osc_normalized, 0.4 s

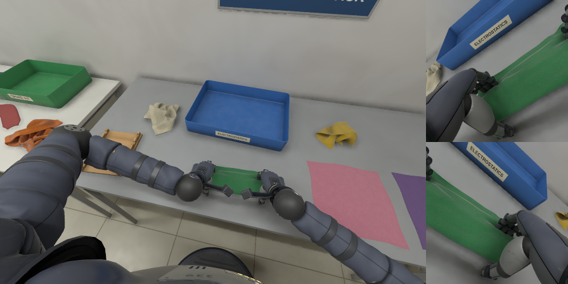R 410 -119 16, 5 7 -100, 100 3 5, 78, tips 15 0 124, 21 94 125, 4 94 125, -12 94 122, -28 95 107. L 410 78 15, 5 -7 -100, -100 3 -5, 84, tips 15 3 124, 21 -96 125, 4 -96 125, -13 -96 122, -28 -95 107. Base. Head 10 52. Camera 123 13 642, 61 11 -79, 17 -98 0

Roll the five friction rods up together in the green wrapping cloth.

[-0.001, 0.000, -0.007, 0.000, 0.000, 0.000, -0.38, 0.003, 0.063, 0.010, 0.000, -0.036, 0.007, 0.000, -0.017, 0.000, 0.000, -0.036, 0.000, -0.001, -0.036, 0.013, 0.001, 0.005, -0.001, 0.000, 0.000, 0.000, -0.48, -0.004, -0.064, 0.006, 0.000, 0.029, 0.003, 0.000, 0.015, 0.000, 0.000, 0.040, 0.000, 0.000, 0.018, 0.012, 0.000, 0.000, 0.000, 0.000, 0.000]
